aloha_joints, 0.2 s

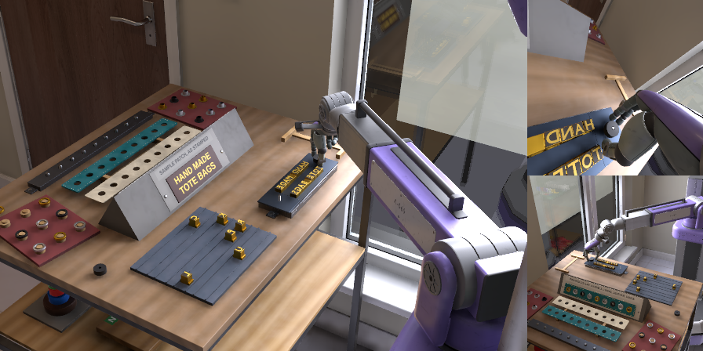R joints 42 87 142 -9 -52 14, 588 -495 40, -2 0 -100, 61 -80 -1, 34, tips 15 23 121, 23 72 123, 6 72 123, -8 30 75, -18 32 67. Torso joints 621. Base. Camera -88 932 1021, 42 -72 -55, -86 -51 1
[0.733, 1.525, 0.142, -0.153, -0.907, 0.238, 0.37, 0.015, 0.023, 0.121, 0.023, 0.072, 0.123, 0.006, 0.072, 0.123, -0.008, 0.030, 0.075, -0.018, 0.032, 0.067, 0.621, 0.000, 0.000, 0.000]

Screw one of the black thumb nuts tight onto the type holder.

[0.822, 1.527, 0.154, 0.290, -0.945, -0.492, 0.38, 0.015, 0.022, 0.122, 0.023, 0.072, 0.123, 0.006, 0.072, 0.123, -0.009, 0.031, 0.077, -0.018, 0.032, 0.069, 0.621, 0.000, 0.000, 0.000]
